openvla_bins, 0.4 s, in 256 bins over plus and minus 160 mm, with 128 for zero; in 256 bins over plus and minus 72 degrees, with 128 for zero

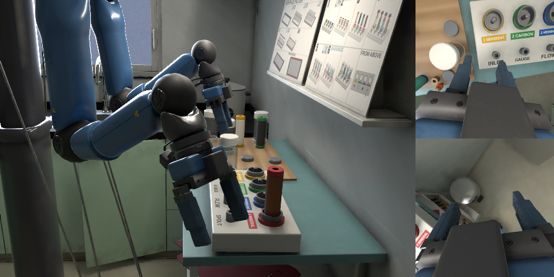R 22 140 611, 35 94 -3, -63 21 -75, 94. L 54 -39 1139, 29 94 18, -27 26 -93, 45. Base. Camera 486, 2 -96 -28

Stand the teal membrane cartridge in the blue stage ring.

128 128 128 128 128 128 255 104 114 199 130 116 127 122 128 128 128
